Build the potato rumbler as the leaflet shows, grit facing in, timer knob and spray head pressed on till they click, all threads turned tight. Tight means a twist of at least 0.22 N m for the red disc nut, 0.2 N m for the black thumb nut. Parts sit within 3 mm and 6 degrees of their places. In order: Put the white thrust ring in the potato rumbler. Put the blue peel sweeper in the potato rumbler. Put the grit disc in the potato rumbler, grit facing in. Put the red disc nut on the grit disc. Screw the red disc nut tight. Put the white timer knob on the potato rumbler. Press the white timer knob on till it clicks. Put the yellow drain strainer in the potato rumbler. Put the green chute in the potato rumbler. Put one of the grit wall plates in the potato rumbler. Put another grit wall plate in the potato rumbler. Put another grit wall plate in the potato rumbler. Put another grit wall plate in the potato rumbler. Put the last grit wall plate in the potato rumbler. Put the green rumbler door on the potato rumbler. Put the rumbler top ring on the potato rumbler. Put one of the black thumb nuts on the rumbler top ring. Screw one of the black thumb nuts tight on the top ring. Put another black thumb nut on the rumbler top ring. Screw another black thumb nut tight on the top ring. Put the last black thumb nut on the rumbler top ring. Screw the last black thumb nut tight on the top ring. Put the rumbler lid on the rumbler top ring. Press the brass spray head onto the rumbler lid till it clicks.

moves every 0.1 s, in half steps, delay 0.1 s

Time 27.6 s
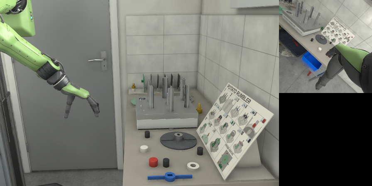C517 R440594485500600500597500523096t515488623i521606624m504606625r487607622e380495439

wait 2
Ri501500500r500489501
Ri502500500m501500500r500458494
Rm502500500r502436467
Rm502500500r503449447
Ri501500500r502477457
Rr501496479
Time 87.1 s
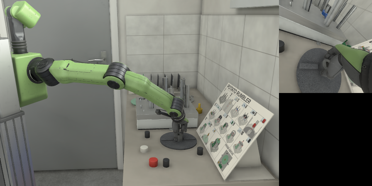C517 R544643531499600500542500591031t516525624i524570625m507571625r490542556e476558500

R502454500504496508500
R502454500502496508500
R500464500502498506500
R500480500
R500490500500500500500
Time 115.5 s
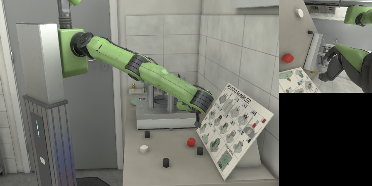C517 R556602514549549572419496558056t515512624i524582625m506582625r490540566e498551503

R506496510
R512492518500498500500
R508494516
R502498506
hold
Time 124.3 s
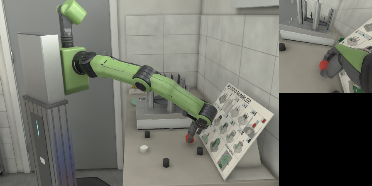C517 R556639519467593518542498591030t515524624i524569625m506569626r490543556e505564508

R504510502496546530500
R506508502498534522500
R504504500498518512500
hold
R500500500t503525492i498487496
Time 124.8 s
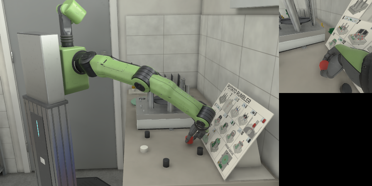C517 R557641520457587525564509577030t515524624i524569625m506569626r490543556e505564508

hold
Re500506500
R500508500e500514500
R500518500e500522500
R500522500e500524500
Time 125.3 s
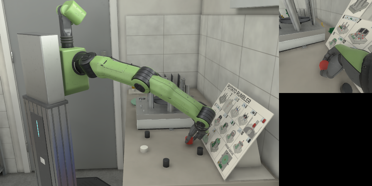C517 R556642520457587525563509577030t516524624i524569625m506569626r490543556e505565508

R500516500e500518500
hold
hold
hold
Rt501517496i499492498m499491497
Rt500504500i500498500m500498500
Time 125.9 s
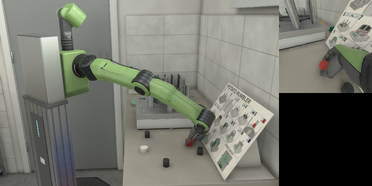C517 R557644520457587525563509577030t516523624i524568625m507569625r490543556e505569508

Rt500499500i500501500m500501500
Rt500498500i500503500m500503500
Rt500498499i500504500m500505500
Rt500496500i500506500m500507501r500500501
Rt500492500i500508500m500513501r500498505
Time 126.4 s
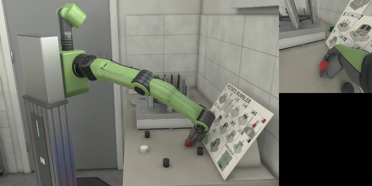C517 R557645520457587525563509577036t516520624i524571625m507570624r490543556e505569508

Rt500494500i500507500m499514501r500497506
Rm499514501r500498507
Rm499511502r500499505
R500500502m499510502r500500504
R500488502500494502500
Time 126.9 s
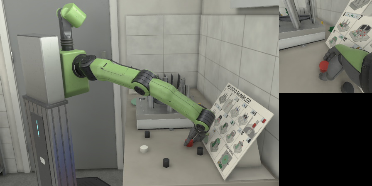C517 R557644520457587525563509577052t515513624i524580625m507580624r490540564e505569508

R500474502500486500500
R500456504500478500500m500498500
R500448504500474500500m500493500
R498454504500478500500
R498468502500486502500
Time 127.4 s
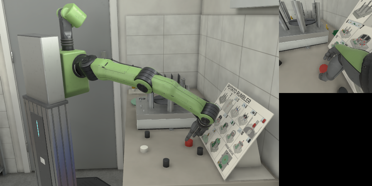C517 R557637520454587519552509585055t515513624i524580625m506585626r490540566e507566511

R498484500500494502500m500498499
hold
hold
hold
R500500500
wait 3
R500498500
R500490500e500490500
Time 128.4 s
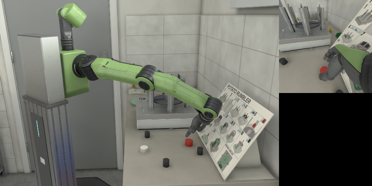C517 R557632520452586516547509588052t515513624i524580625m506580625r490540566e509565513

R500474500e500474500
R498458500e500460500
R498448500e500452502
R498444500e502452502
R498446502e502452502
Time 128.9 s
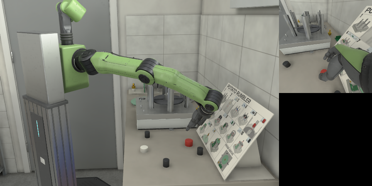C517 R557622520452586517546509588052t515513624i524580625m506580625r490540566e509555513

R498452502e500454502
R498452502e500454500
R498452500e500454500
R498454500e500454500
R498460500e500454500
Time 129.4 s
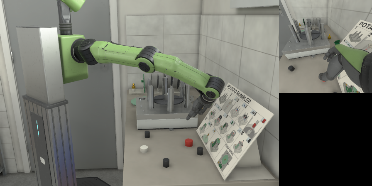C517 R557610520452586517546509588052t515513624i524580625m506580625r490540566e509545513

R498470502e498460498
R498484502e500478500
hold
hold
R502498500
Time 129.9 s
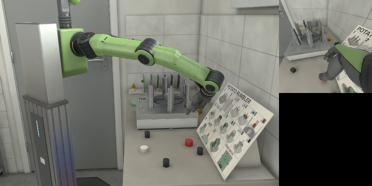C517 R556605520452586516546509588052t515513624i524580625m506580625r490540566e509537513

hold
R500498500500498498500
R498514498502494492500
R498536496504490482500
R496562494506482468500
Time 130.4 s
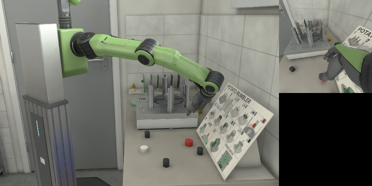C517 R556609520457589516544505590052t515513624i524580625m506580625r490540566e508538511

R494580494505476456500
R492588496503474450500
R492588500501474448500
R492572504499476456500
R494554506500482466500
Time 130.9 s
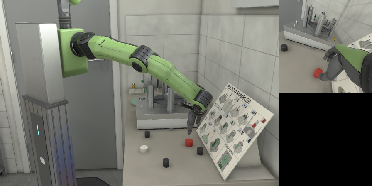C517 R556629519490599513523489597052t515513624i524580625m506580625r490540566e503543506

R498528504500490480500
R500510502
hold
hold
R498508500500506500500
R496520498500512500500
